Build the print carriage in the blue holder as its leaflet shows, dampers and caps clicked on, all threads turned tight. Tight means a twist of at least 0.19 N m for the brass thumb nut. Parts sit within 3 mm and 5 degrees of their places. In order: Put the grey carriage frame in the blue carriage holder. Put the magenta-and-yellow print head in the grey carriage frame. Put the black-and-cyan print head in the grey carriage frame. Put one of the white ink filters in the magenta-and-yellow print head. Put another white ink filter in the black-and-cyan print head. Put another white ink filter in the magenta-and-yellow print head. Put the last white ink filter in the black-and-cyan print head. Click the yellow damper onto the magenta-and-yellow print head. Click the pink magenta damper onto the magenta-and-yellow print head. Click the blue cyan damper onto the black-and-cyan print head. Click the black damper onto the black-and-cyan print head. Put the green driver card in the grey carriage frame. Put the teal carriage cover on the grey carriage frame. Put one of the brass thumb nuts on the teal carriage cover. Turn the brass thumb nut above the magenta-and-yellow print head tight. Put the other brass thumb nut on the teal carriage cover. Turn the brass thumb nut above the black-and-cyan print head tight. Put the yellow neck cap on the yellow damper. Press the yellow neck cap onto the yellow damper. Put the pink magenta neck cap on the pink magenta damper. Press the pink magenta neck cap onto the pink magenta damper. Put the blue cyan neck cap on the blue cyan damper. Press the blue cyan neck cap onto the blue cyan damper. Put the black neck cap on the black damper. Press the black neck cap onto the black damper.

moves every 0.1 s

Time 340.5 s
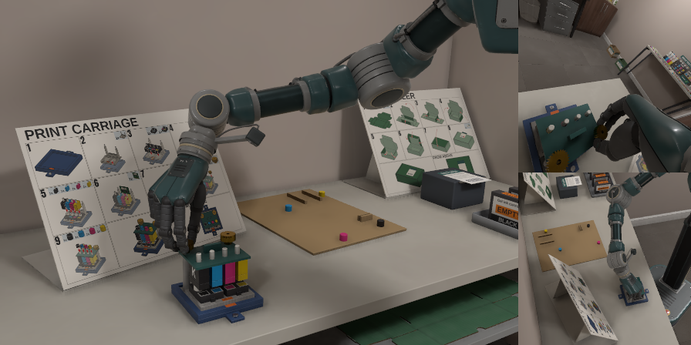C515 R471584457500600499456500410016t515530624i524562626m506561625r490540565l479539559e556519498

Rt504536483i497481492m499483491r500500497
Rt505538480i497479491m499482490l501500497
Rt506539481i496478491m499481491r500500497
Rt507538481r500500497l501500498
R502500498500503500500t507535482i493477490m501487494l500500498
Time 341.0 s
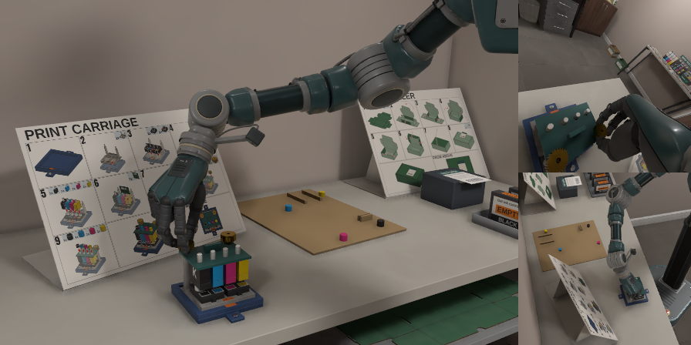C515 R471584457500600499456499410008t513534623i525563626m502552622r490540562l479539556e556519499

R501500497500508500500t507531486i495480492m503495498r500500497l500500498
R501500497501513500500t507526489i498481493m503498499l500501498
R503501497501514500500t506522491i503481494m502501501r500501497l500501498e509500506
R504502496500511500500t504514495i501483494m501501500l500501498
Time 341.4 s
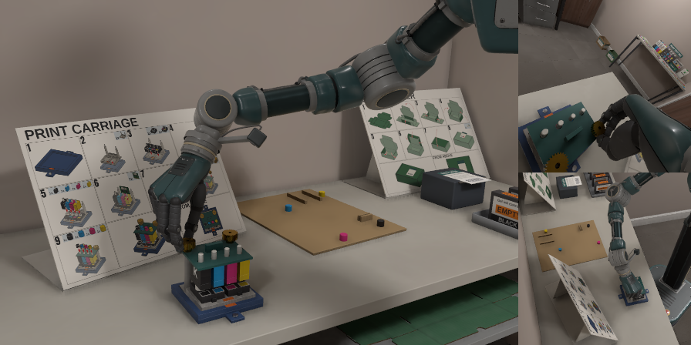C515 R470583457499600500442499418005t514537623i523564626m505550621r490540559l479540553e560519500

Rt503509497i499486496m500502501r500501498
R503503496500501499500t503506499i498488496m500503501l500501499
R503503497t503504499i498489497m500504502r500501499l500501499
Rt504505499l500501499
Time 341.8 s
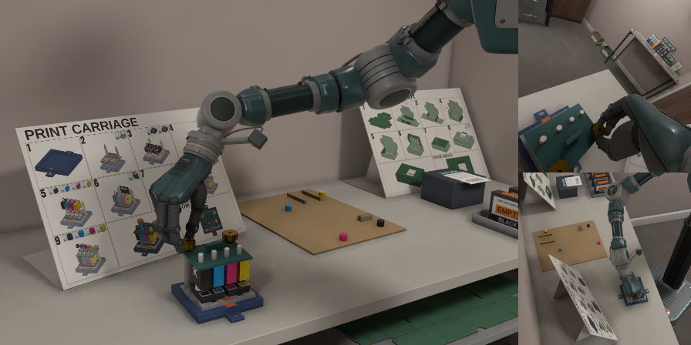C515 R470583457499600499438499421009t513534624i523563626m506553622r490541557l478541551e560519501

Rt504508497i499488496r500501499
R504502497500502499500t505514496i498486495m500498499r499502499
R504502497500507499500t505518494i498484494m500496498
R504502498500512499500t506523491i497482493m500494496
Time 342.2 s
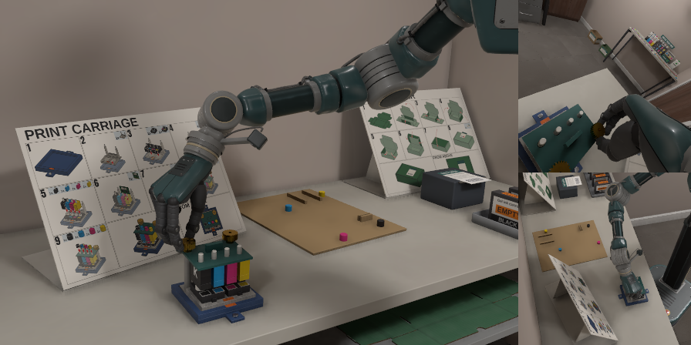C515 R470583457500600499435499424008t513534623i523562626m506553622r490543556l478542551e561519501

R504502497500514500500
R504502497500512500500i497480492m500496498
Rt509520492m500499500
Rt510518494i498483494m500499501
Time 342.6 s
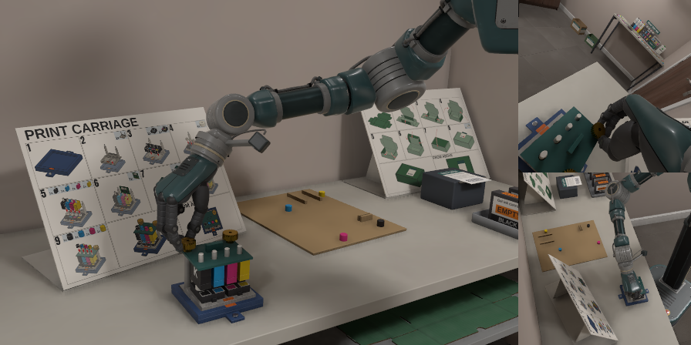C515 R471583457499600499423499436004t511537622i524562626m506549620r489543556l478542551e564521501

R502502497t510514496i498484495m500501502
Rt510511498i498486496m500503502
Rt505507498i498491497m500501500
Rt500502499i499498499m500499499
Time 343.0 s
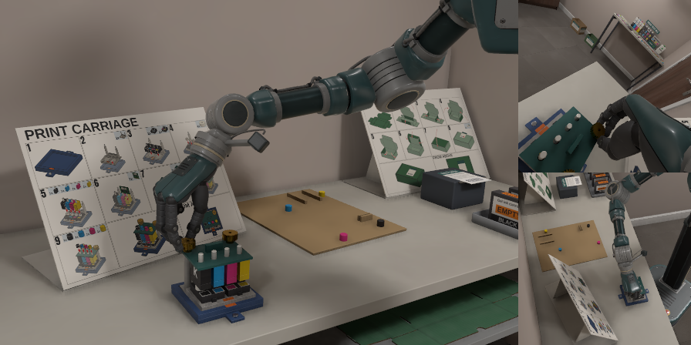C515 R471583457499600499423499436006t511535623i524562626m506550621r489543556l478542551e564521501

Rt500500499i500501500m500499499
Rt500499500i500502500m500501500
Rt501499500i500502500m500502500
Rt501498500i500502500m500503500
Rt503492500i500506499m501514502r500498502l500499502
Rt505489501i500506499m501520504r500499504l500499503
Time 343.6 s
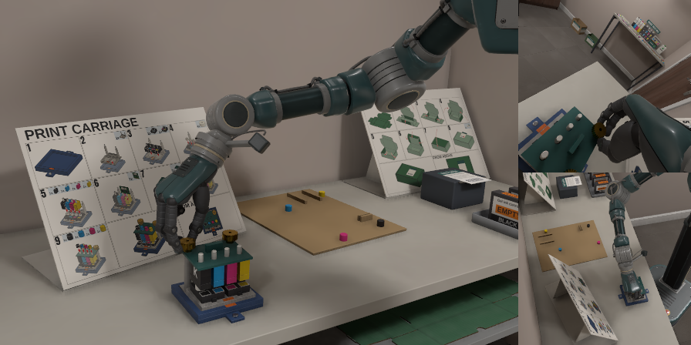C515 R471584457500600499424499436013t511531623i524566626m506553620r490543556l478541551e564521501

Rt504492502i500504500m501523505r500498507l501498506
Rm500514503l501499504
Rm500502501r500500504l500500503
Rm499496500r500500502l500500502
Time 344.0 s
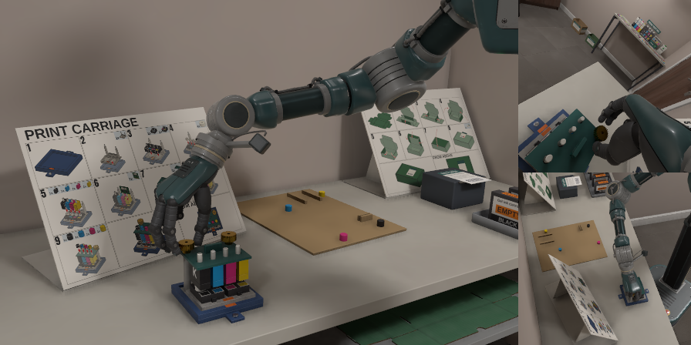C515 R471584456500600499424499435034t514523625i524571626m507575625r490541563l478540557e564521501

Rr500500502
hold
Rm500499500r500500502l501500501
Rl501500501
Rr500499501
R501499499501498500500
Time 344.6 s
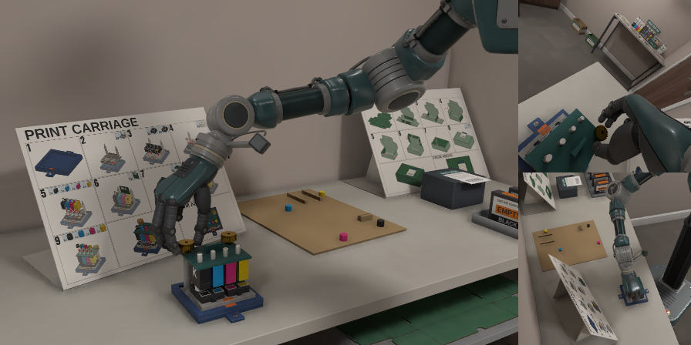C515 R471584456500600499424499435032t515523625i524570626m506570625r490541566l479540559e564521501

R501500499501491500500
R501500498500484500500
R501500498500481500500
R501499498500481500500
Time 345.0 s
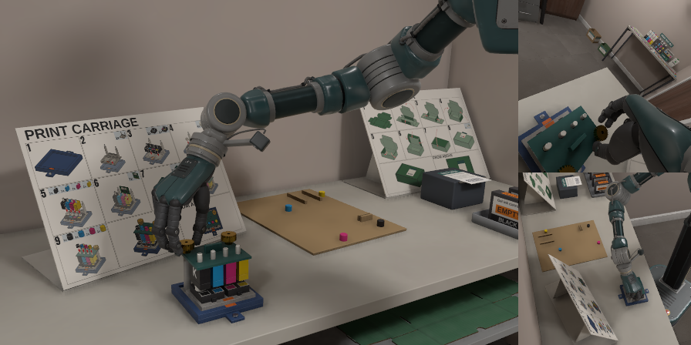C515 R471584456500600500438500422032t515523625i524570626m506570625r490540566l479540559e561519501

R501499499500481500500
R501499499500484500500
R501499498500491500500
hold
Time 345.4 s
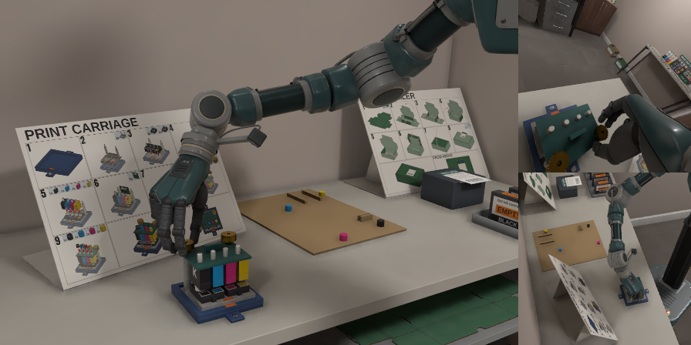C515 R471584456500600500456499410032t515523625i524570626m506570625r490540566l479540559e557519499

hold
R500500499t500503499i500496499m500499500
Rt500507499i500493499m500493500
Rm500490501
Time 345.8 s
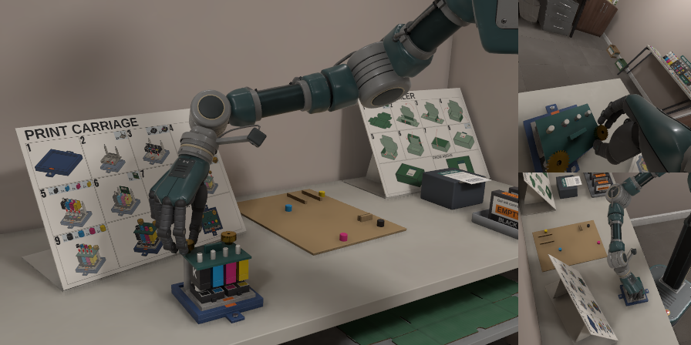C515 R471584456500600499456499410023t515527624i524566625m506566625r490540566l479540559e557519499

Rt500504500i499496500m500495500
Rt500498501i500496501m500495500
Rt500498500m500499499
Rt501504499i500499499m500498499
Rt502516495i499495497m500493496r500501498l500500499
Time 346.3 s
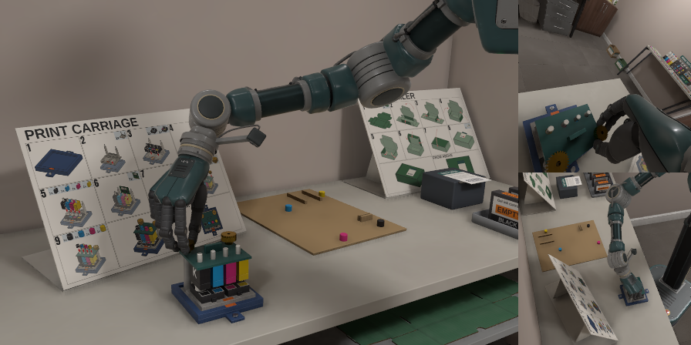C515 R471584456500600500456499410019t515528624i524562625m506561625r490540566l479540559e557519499

Rt502522493i498492496m500490495r500500497l501500497
Rt503524492i498489497m499489495
Rt504527490i498487496m499487494r500500497
R501499498500505500500t504527490m499486494r500500497l500500498
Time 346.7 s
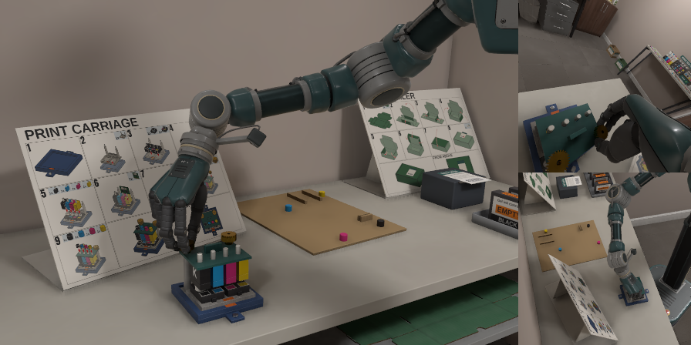C515 R471584456500600499455499411015t514530624i524561625m506560624r490540562l479540556e557519499

R501499499501511500500t505531487i497485494m500485493l500500498
R501499499501514500500t506535484i497484493m499484492r500500497l500500498
R501500499500514500500t507537481i497483492m499482490l500501498
R501499498500509500500t509537482i497483493r500501497l500501498e505499504
